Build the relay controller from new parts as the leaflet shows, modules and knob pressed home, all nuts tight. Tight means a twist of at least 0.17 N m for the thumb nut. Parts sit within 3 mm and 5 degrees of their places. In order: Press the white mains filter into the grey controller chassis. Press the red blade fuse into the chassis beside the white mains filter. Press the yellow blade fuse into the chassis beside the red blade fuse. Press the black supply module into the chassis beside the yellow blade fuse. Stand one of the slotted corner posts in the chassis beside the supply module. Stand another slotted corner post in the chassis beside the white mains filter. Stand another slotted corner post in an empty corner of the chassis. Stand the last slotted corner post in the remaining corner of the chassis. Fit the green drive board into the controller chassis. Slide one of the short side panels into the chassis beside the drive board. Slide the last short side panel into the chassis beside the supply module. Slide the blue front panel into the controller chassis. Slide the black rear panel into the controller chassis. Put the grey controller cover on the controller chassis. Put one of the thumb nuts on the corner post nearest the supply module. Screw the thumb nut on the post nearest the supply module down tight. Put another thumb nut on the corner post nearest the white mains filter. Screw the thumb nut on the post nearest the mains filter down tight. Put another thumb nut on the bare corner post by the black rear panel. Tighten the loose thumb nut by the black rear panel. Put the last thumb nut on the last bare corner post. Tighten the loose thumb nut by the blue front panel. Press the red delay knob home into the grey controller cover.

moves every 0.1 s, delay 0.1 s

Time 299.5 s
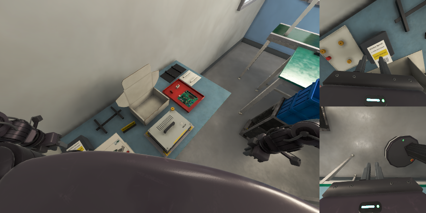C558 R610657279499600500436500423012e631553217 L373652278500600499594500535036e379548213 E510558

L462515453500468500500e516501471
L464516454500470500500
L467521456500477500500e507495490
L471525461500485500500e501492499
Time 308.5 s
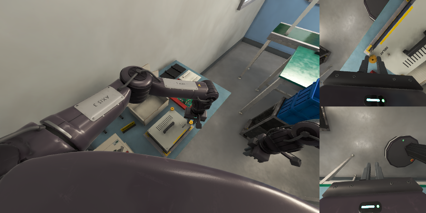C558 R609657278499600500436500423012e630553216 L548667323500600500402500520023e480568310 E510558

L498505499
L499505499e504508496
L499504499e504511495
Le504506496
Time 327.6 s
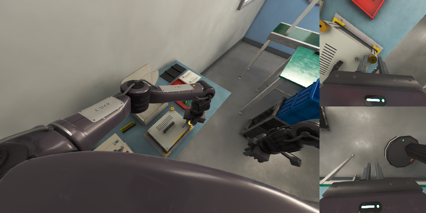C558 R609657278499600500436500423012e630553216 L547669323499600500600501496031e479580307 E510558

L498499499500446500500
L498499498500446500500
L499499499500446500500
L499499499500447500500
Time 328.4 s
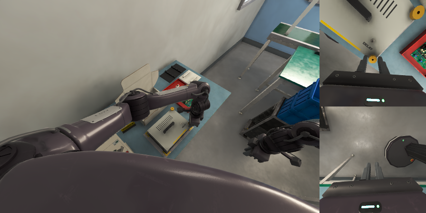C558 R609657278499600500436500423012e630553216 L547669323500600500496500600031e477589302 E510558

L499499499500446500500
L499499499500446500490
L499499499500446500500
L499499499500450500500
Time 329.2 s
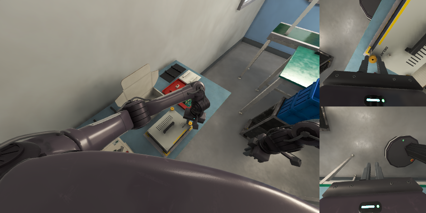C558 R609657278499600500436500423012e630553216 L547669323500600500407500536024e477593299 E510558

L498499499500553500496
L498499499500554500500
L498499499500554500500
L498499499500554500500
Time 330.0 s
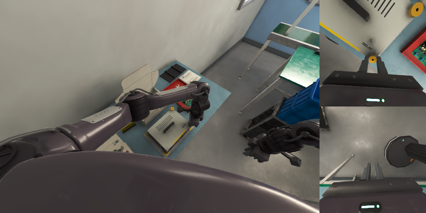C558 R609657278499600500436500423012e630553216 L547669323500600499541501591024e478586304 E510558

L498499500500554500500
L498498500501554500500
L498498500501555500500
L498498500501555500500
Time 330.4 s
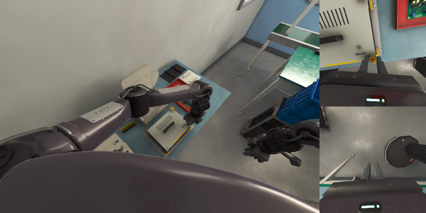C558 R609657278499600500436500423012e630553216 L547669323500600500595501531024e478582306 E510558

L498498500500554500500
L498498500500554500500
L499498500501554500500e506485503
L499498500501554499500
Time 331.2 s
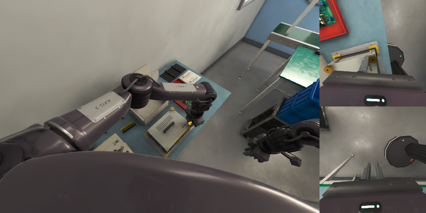C558 R609657278499600500436500423012e630553216 L547669323500600500523500403024e480571309 E510558

L499498500500555500500
L499498499500554500500
L499498499501554500500
L499498499501554500510
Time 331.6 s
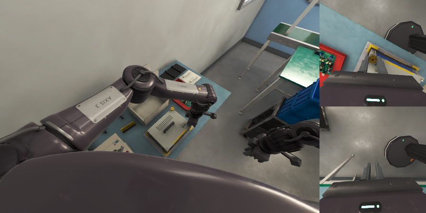C558 R609657278499600500436500423012e630553216 L547669323500600500443500418024e483564310 E510558

L499498499500554500507
L499498499500551500500
L499498499500531500500
L499499499500510500500
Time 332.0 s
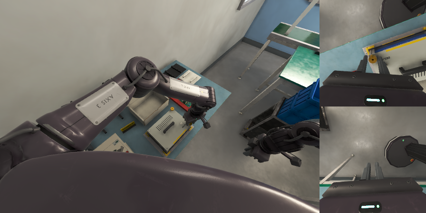C558 R609657278499600500436500423012e630553216 L547669323500600500402500480034e486558309 E510558

hold
L498499499
hold
hold
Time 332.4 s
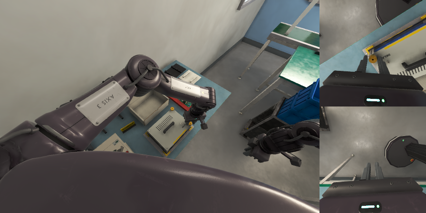C558 R609657278499600500436500423012e630553216 L547669323500600500401500483031e486558309 E510558

L499500499501493499500
L499500499501482499500
L499500499500467500500
L499500499500453500500
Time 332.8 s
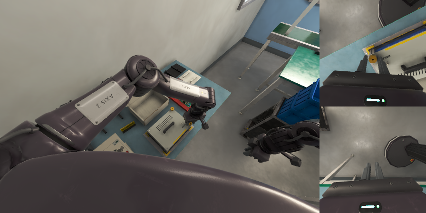C558 R609657278499600500436500423012e630553216 L547669323500600500407501464031e484560309 E510558

L498499499500447500500
L498499499500446500500
L498499499500446500500
L498500499500446500500
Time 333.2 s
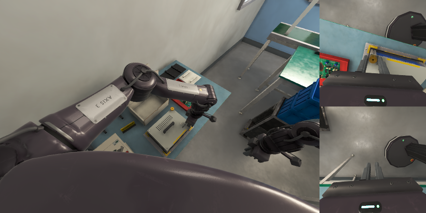C558 R609657278499600500436500423012e630553216 L547669323500600500461500408031e482567309 E510558

L499500499500446500500
L499499498500446500500
L498499499500446500500
L498499499500446500500
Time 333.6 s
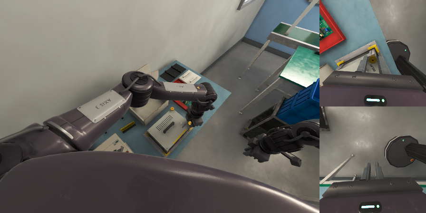C558 R609657278499600500436500423012e630553216 L547669323500600500541500409031e480573309 E510558

L499499499501446500500
L499499499501446500500
L499499499500446500500
L499500499500446500500
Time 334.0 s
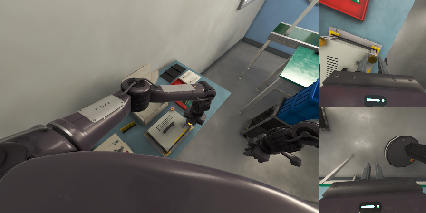C558 R609657278499600500436500423012e630553216 L547669323499600500595501469031e479578307 E510558

L498499498500446500500
L498499498500446500500
L499499499500446500500
L499499499500446500500
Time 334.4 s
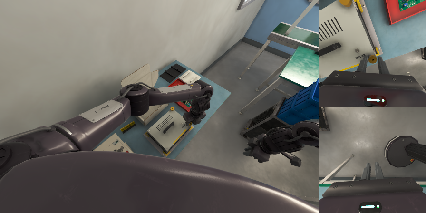C558 R609657278499600500436500423012e630553216 L547669323500600499587501549031e478583305 E510558

L499499499500447500500
L498500499500446500500
L499499499500446500500
L499499499500446500500
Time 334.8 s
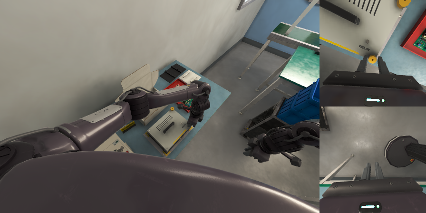C558 R609657278499600500436500423012e630553216 L547669323500600499522501597031e477587303 E510558

L499499499500446500500
L498499499500446500485
L498499498500446500500
L499499499500449500500
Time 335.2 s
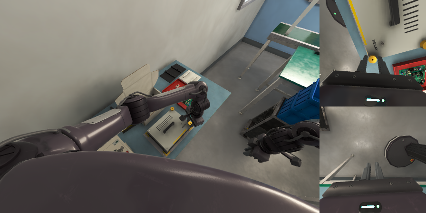C558 R609657278499600500436500423012e630553216 L547669323501600499443501582031e477591300 E510558

L499499499500467500500
L499499499501490500500
L499499499501518500500
L499499499500540500500
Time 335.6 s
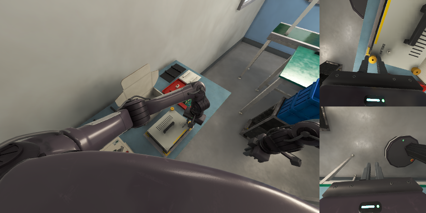C558 R609657278499600500436500423012e630553216 L547669323500600500419500558023e477592300 E510558

L499499499500549500490
L499499499500550500500
L499499499500550500500
L499499499500551500500
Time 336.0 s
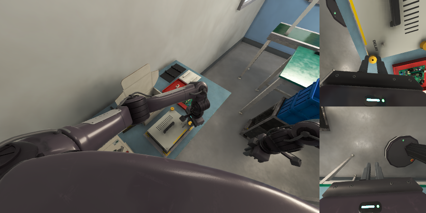C558 R610657278499600500436500423012e630553216 L548669323500600500479500598023e478589302 E510558

L499499499500551500500
L499499499500550500500
L499499499500550500500
L499499499500551500500
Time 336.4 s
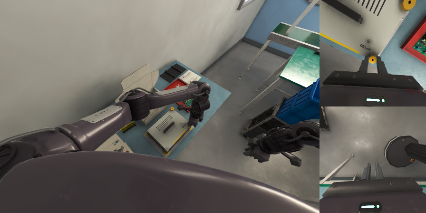C558 R610657278499600500436500423012e630553216 L548669323500600500553500585023e478585304 E510558

L499499499500551500500
L499499499500550500500
L499499499500550500500
L499499499500551500500
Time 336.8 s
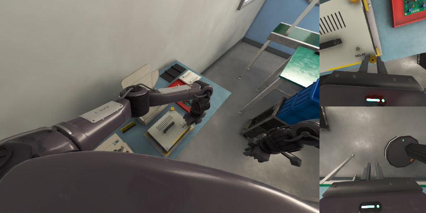C558 R610657278499600500436500423012e630553216 L547669323500600500597500524023e479581306 E510558

L499499499500551500500
L499499499500550500500
L499499499500550500500
L499499499500550500500
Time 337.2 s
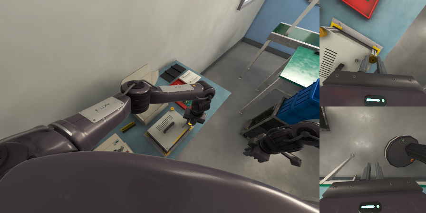C558 R610657278499600500436500423012e630553216 L548669323499600500586500449023e480577308 E510558

L499499499500550500500
L499499499500551500500
L499499499500551500500
L499499499500551500500
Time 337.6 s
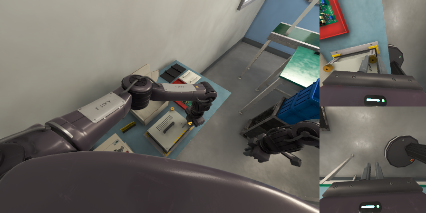C558 R609657278499600500436500423012e630553216 L548669323499600500527500404023e481572309 E510558

L499499499500552500500e507484500
L498499499500553500500
L498499499500552499500
L498499500500550499500
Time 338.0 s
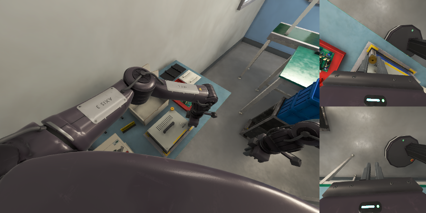C558 R609657278499600500436500423012e630553216 L547670323500600500452500412024e483565309 E510558

L498499500501542500500
L499499499501531500500
L499498499500520500500
L499498499500513500500
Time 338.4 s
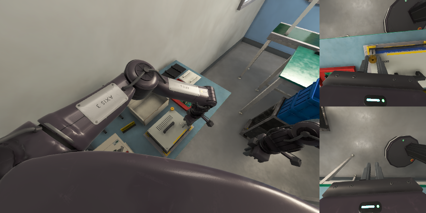C558 R609657278499600500436500423012e630553216 L547670323500600500414500450023e484561309 E510558

hold
L499499499500504499500
hold
hold
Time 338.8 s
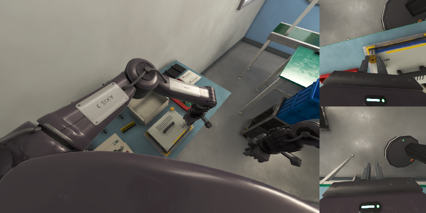C558 R609657278499600500436500423012e630553216 L547670323500600500410500456023e485561309 E510558

hold
L499499499500510500500
L499499499500518500510
L499499499501514500500
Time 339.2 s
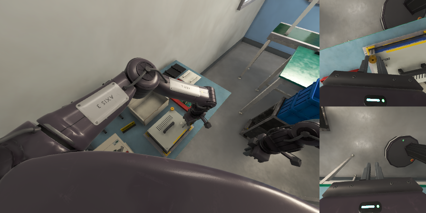C558 R609657278499600500436500423012e630553216 L547670323500600500405500467024e485560309 E510558

hold
hold
L498498500
L498497499
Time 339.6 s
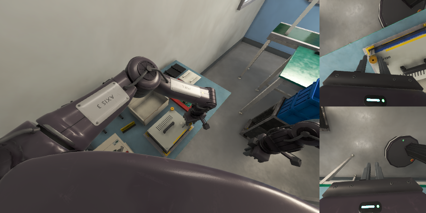C558 R609657278499600500436500423012e630553216 L547669323500600501404500472033e485559309 E510558

L498495499
L498491499
L498485499
L494473499500497499500
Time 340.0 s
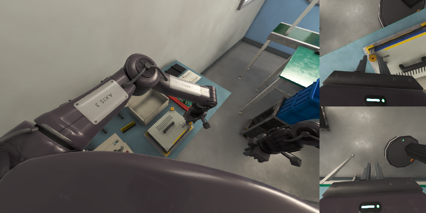C558 R609657278499600500437500423012e630553216 L547666323500600501404500472033e484557310 E510558

L486463499500492500500
L468466498500481500500
L450475497499470500500
L440483498499464500500
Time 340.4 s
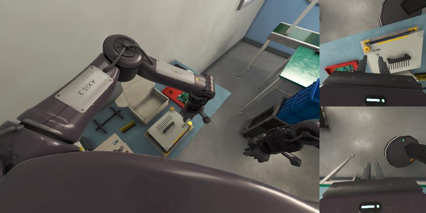C558 R609657278499600500436499423012e629553216 L534652323500600501415501447033e468548318 E510558

L437489498500462500500
L437493497500460500500
L438493496500459500500
L437492496499459501500
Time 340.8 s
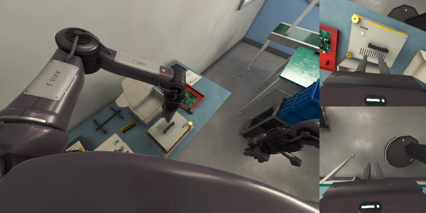C558 R610657278499600500436500423012e630553215 L507648322501600501461501408033e440548321 E510558

L437492496499458501500
L437493497500457500500
L437493497500457500500
L436493496500457500500
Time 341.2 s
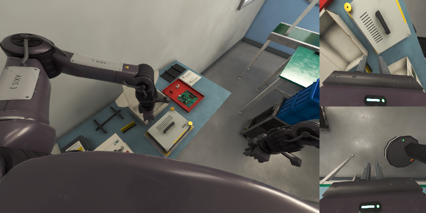C558 R610657278499600500436499423012e630553216 L480644320500600500525500403033e412549313 E510558

L437493495500456501500
L437494494499456501500e449497459
L437494494500455500500
L438496492500455500500
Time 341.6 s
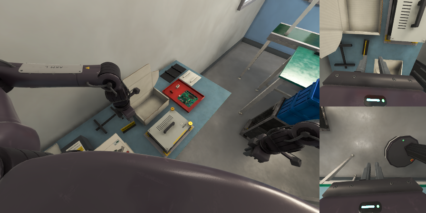C558 R610657278499600500436500423012e631553216 L453642318500600500581500441033e387549294 E510558

L437498490500455501500
L437499489500456501500
L438500488500456500503
L438502487500455500500
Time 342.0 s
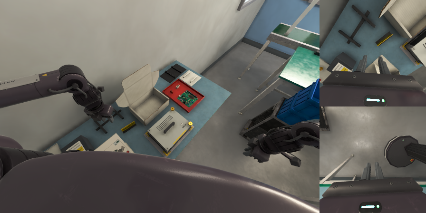C558 R610657278499600500436500423012e631553216 L425642314500600500600500506033e373551267 E510558

L439503486500455500500e491508444
L441505483500456500500e495505450
L442506480500457500500e498495456
Re500500503 L443508475499457501500e502486461
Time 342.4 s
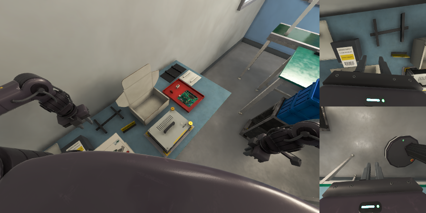C558 R610657279499600500436500423012e631553216 L399644307501600500573500568036e371552243 E510558

L445509472500457501500
L448510468500458501500
L449512465500458500500
L450514464500459500500e508502470
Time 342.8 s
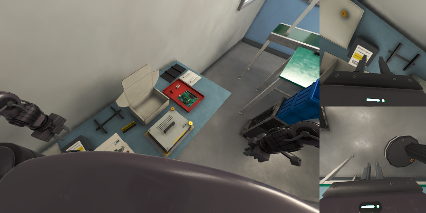C558 R610657279499600500436500423012e631553217 L375648294501600499516500599036e373548227 E510558

L450515466500460501500
L450516468500460501500
L450518470500461500500e502507493
Re500497503 L452523475500464500500e500513500
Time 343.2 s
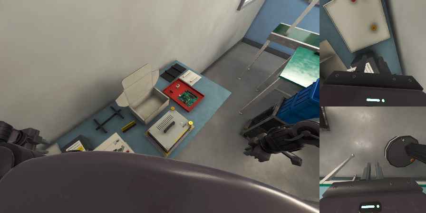C558 R610656279499600500436500423012e631553217 L352656280501600500455501589036e376550220 E510558

L457528480500468501500e497514509
L468531488500477501500e495514516
L480531496500486500500e495513520
L490524500500493500500e496511517
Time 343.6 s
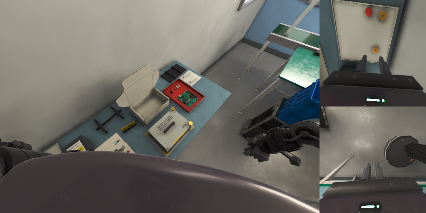C558 R611657279500600500436500423012e632553217 L338670274501600500426501567036e374557227 E510558

L496514501500498501500e499507508
L499506500
hold
hold
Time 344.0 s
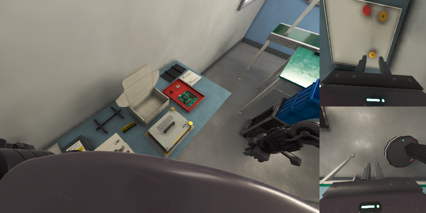C558 R610657279499600500436500423012e631553217 L336674274501600499424501565036e373558229 E510558

hold
L501499500
hold
hold
L503499499
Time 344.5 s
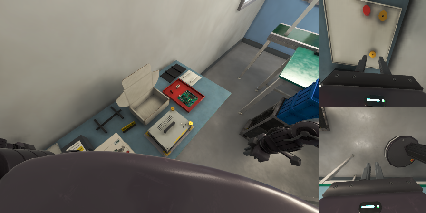C558 R610657279499600500436500423012e631553217 L337674274501600500424501565036e374558229 E510558

hold
hold
hold
L500504500
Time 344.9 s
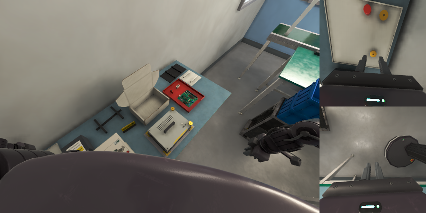C558 R610657279499600500436500423012e631553217 L337674274501600500424501565036e374558229 E510558

L500510500
L500517500
L498520500501500501500e500512508
L492514501501499503500e507528493
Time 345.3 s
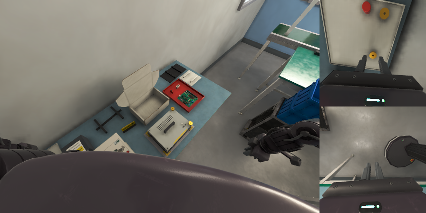C558 R610657279499600500436500423012e631553217 L337680275500600500424501566036e373562232 E510558

L498510498500500501500e515546482
L507508497500501498500e514538487
L506508498500501499464e507518496
L501502499500500500500
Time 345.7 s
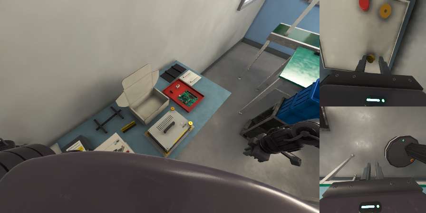C558 R610657279499600500436500423012e631553217 L337684275500600500425500566036e378576228 E510558

hold
hold
hold
L500499499
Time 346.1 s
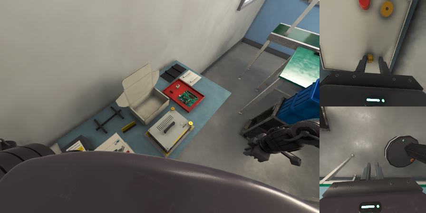C558 R610657279499600500436500423012e631553217 L337684275500600500425500566021e378575227 E510558

hold
hold
hold
hold
hold
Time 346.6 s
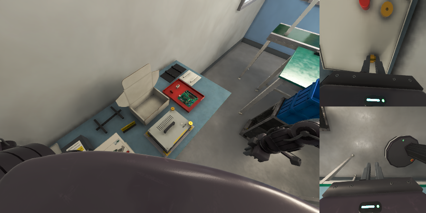C558 R610657279499600500436500423012e631553217 L337684275500600500425500566015e378575228 E510558

hold
hold
L500500498
hold
hold
L500500498500500500521
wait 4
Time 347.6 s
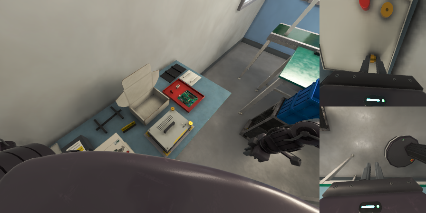C558 R610657279499600500436500423012e631553217 L337685274500600500424500566033e378575227 E510558

hold
L500498500
L500494500
L501488500
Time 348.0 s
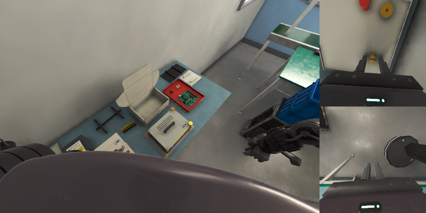C558 R610657279499600500436500423012e631553217 L337684275500600500425500566036e378575227 E510558

L501479499
L500471498
L500474499
L501482499
